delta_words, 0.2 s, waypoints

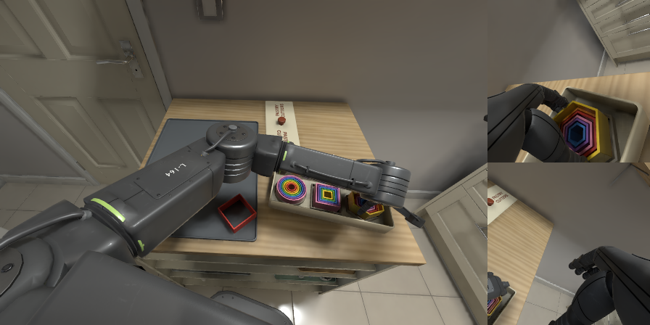R 408 209 223, 0 100 0, 32 0 95, 81, tips 13 -10 103, 18 89 104, 3 90 105, -11 90 102, -24 88 86. L 337 482 258, 1 100 0, -69 1 -72, 71, tips 12 3 105, 20 -80 106, 5 -80 105, -8 -34 48, -18 -35 43. Base. Head 18 51. Camera 529, 0 77 63, 100 0 0

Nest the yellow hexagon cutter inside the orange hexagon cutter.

R right 0 tipaway 0 L down 9 close 15t500486502i499508501m500506500r500500500l500500500 B500500500
